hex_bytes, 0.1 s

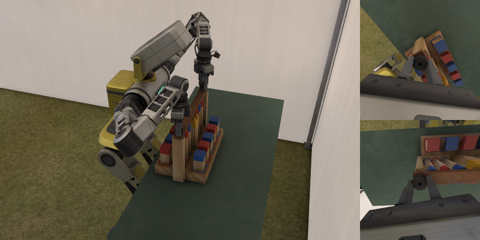R -5 883 1198, 0 100 1, 13 -1 99, 32. L 111 883 1565, 0 100 -1, 44 -1 -90, 32. Base. Camera 1162, 0 57 82, 100 0 0

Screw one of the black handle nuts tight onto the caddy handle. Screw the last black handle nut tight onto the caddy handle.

7FC7FB8018037FCA93D078008008008047FCAA4D07800800800
